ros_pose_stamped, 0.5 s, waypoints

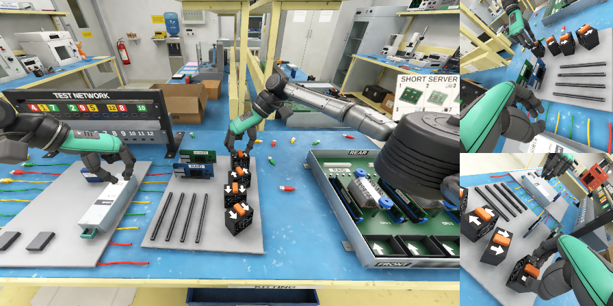R 611 -35 87, -1 0 -100, -16 99 0, 25, tips 15 27 124, 24 67 125, 6 67 125, -10 40 66, -21 39 60. L 453 269 129, 0 0 -100, -64 77 0, 10, tips 15 -34 124, 24 -59 125, 7 -59 125, -10 -40 66, -21 -39 59. Base. Camera 159 0 431, 79 0 -62, 0 -100 0
right_pose: {position: {x: 0.6113, y: -0.0346, z: 0.0868}, orientation: {x: 0.081, y: -0.997, z: 0.000, w: 0.004}}
right_gripper: {position: 0.0249}
right_thumb: {thumb_x: 0.0154, thumb_y: 0.0269, thumb_z: 0.1243}
right_index: {index_x: 0.0239, index_y: 0.0667, index_z: 0.1254}
right_middle: {middle_x: 0.0061, middle_y: 0.0669, middle_z: 0.1251}
right_ring: {ring_x: -0.0097, ring_y: 0.0400, ring_z: 0.0663}
right_little: {little_x: -0.0214, little_y: 0.0389, little_z: 0.0596}
left_pose: {position: {x: 0.4526, y: 0.2687, z: 0.1288}, orientation: {x: -0.341, y: 0.940, z: -0.001, w: 0.002}}
left_gripper: {position: 0.0096}
left_thumb: {thumb_x: 0.0148, thumb_y: -0.0345, thumb_z: 0.1241}
left_index: {index_x: 0.0238, index_y: -0.0592, index_z: 0.1250}
left_middle: {middle_x: 0.0067, middle_y: -0.0589, middle_z: 0.1252}
left_ring: {ring_x: -0.0099, ring_y: -0.0405, ring_z: 0.0659}
left_little: {little_x: -0.0209, little_y: -0.0391, little_z: 0.0592}
base: {forward: 0.0000, left: 0.0000, turn_left: 0.000}

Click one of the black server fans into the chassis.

right_pose: {position: {x: 0.6115, y: -0.0343, z: 0.0830}, orientation: {x: 0.080, y: -0.997, z: 0.000, w: 0.004}}
right_gripper: {position: 0.0194}
right_thumb: {thumb_x: 0.0149, thumb_y: 0.0308, thumb_z: 0.1243}
right_index: {index_x: 0.0239, index_y: 0.0627, index_z: 0.1254}
right_middle: {middle_x: 0.0061, middle_y: 0.0634, middle_z: 0.1251}
right_ring: {ring_x: -0.0097, ring_y: 0.0399, ring_z: 0.0662}
right_little: {little_x: -0.0212, little_y: 0.0389, little_z: 0.0594}
left_pose: {position: {x: 0.4609, y: 0.2725, z: 0.1285}, orientation: {x: -0.335, y: 0.942, z: -0.002, w: 0.002}}
left_gripper: {position: 0.0168}
left_thumb: {thumb_x: 0.0148, thumb_y: -0.0290, thumb_z: 0.1241}
left_index: {index_x: 0.0238, index_y: -0.0647, index_z: 0.1250}
left_middle: {middle_x: 0.0067, middle_y: -0.0649, middle_z: 0.1252}
left_ring: {ring_x: -0.0099, ring_y: -0.0403, ring_z: 0.0652}
left_little: {little_x: -0.0214, little_y: -0.0393, little_z: 0.0589}
base: {forward: -0.0001, left: -0.0001, turn_left: 0.000}
